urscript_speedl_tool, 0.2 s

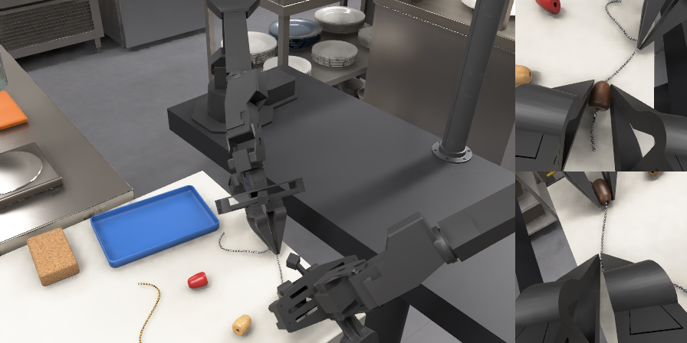R 26 629 638, 26 75 -61, -92 0 -39, 2. L 44 633 541, -42 72 55, 79 0 61, 20. Camera 644, 0 59 80, 100 0 0

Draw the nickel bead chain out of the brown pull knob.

speedl(in_tool([0.028, 0.106, -0.092, -0.15, -0.02, 0.11]), a=5) # right
rq_move(248) # right
speedl(in_tool([0.000, 0.000, 0.000, 0.00, 0.00, 0.00]), a=5) # left
rq_move(217) # left
